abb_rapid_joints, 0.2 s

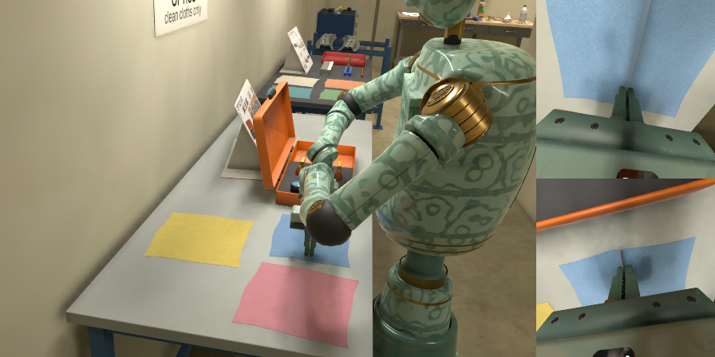R joints 56 36 -96 113 -157 91 -36, 308 -130 13, 0 1 -100, -100 -3 0, 2. L joints 48 23 -88 106 78 -105 28, 305 51 13, 0 0 -100, -100 -2 0, 2. Torso joints 429. Base. Camera 225 1215 726, 16 -90 -40, -98 -19 5
T_ROB_R: MoveAbsJ [55.8,36.4,-96.4,112.9,-157.0,91.4,-36.1], vmax, fine, tool0;
T_ROB_R: g_MoveTo 2.2;
T_ROB_L: MoveAbsJ [47.9,22.6,-87.5,105.9,78.4,-104.8,27.6], vmax, fine, tool0;
T_ROB_L: g_MoveTo 2.0;
Set_torso [429.2];
Set_base [0.0,0.0,0.0];

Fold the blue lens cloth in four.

T_ROB_R: MoveAbsJ [56.6,37.0,-96.3,114.3,-156.7,92.3,-36.0], vmax, fine, tool0;
T_ROB_R: g_MoveTo 5.2;
T_ROB_L: MoveAbsJ [48.7,22.8,-87.5,107.0,79.7,-105.9,28.8], vmax, fine, tool0;
T_ROB_L: g_MoveTo 0.0;
Set_base [0.0,0.3,0.0];
